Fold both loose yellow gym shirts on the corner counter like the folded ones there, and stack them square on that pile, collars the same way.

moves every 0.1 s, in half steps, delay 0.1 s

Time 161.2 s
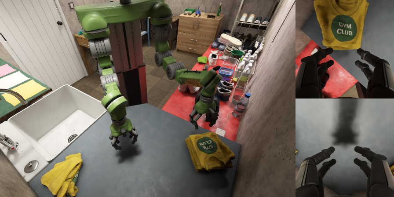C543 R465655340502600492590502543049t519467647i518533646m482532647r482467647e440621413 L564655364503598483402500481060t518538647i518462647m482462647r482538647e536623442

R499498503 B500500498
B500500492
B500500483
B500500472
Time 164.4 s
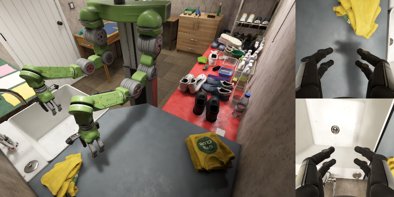C543 R347655395495600494589502455049t519467647i518533646m482532647r482467647e389621460 L427655332489598487425500566060t518538647i518462647m482462647r482538647e471623402

Lt500522502i500477502m500477502r500523502
Lt500526501i500470500m500470500r500530500
Lt500521499i500475498m500475498r500525498
Lt500512498
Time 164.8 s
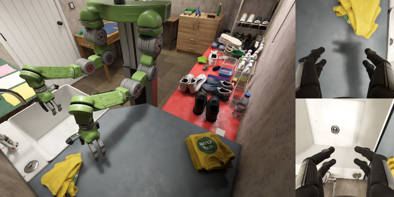C543 R347655395495600494589502455049t519467647i518533646m482532647r482467647e389621460 L427655332489598487425500566112t518564649i518435649m482435649r482565649e471623402

Lt500509498
hold
Lt500502500
hold
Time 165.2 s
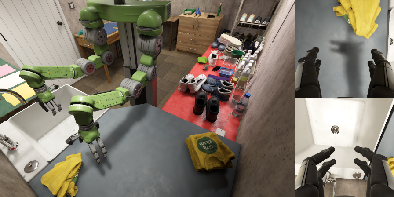C543 R347655395495600494589502455049t519467647i518533646m482532647r482467647e389621460 L427655332489598487425500566126t518575647i518426647m482426647r482574647e471623402

Rt500497501i500503501m500503501r500497501
Rt500486503i500514503m500514503r500486503
Rt500476503i500528503m500528502r500472502
Rt500465499i500531500m500534499r500467499
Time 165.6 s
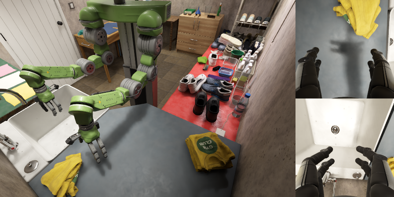C543 R347655395495600494589502455078t519453650i518547650m482547650r482453650e389621460 L427655332489598487425500566126t518574647i518426647m482426647r482574647e471623402

Rt500473497i500527497m500527497r500473497
hold
Rm500506498
hold
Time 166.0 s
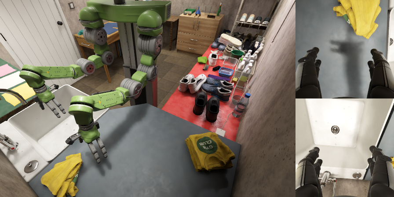C543 R347655395495600494589502455126t519427647i518573647m482573647r482427647e389621460 L427655332489598487425500566126t518574647i518426647m482426647r482574647e471623402

Ri500499500m500499500r500501500 Lt500499500i500501500m500501500
R510498492498502501500t500502500i500498500m500498500r500502500 L500498500t500498500i500503501m500503501r500497501
R518498476496504501500t500501500i500500499m500500499r500500499 L496500495496500501500t500492502i500511503m500511503r500489503
R525498465496504500500t500504500i500498500m500498500r500502500 L493500492495498504500t500496499i500504499m500504499r500496499
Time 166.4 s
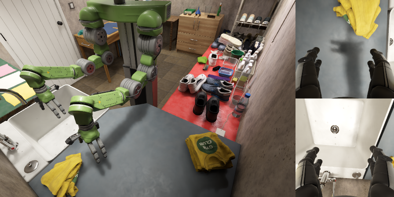C543 R349655392494600493589502454126t519428647i518572647m482572647r482428647e390621458 L427655332488598486425500566125t518571648i518430648m482430648r482570648e471623402

R527498464494504500500t500507502i500489503m500489503r500510503 L492500490495498504500t500492502i500512503m500512503r500488503
R529498463494504500500t500502500i500497500m500497500r500502500 L489500489495498504500t500502499i500496498m500496498r500503498
R527500464494504500500t500503499i500497499m500497499r500503499 L487500490495498504500t500500499i500498499m500498499r500502499
R525498465494504500500i500500498m500500498 L487500488495498504500t500494501i500509501m500510501r500490501
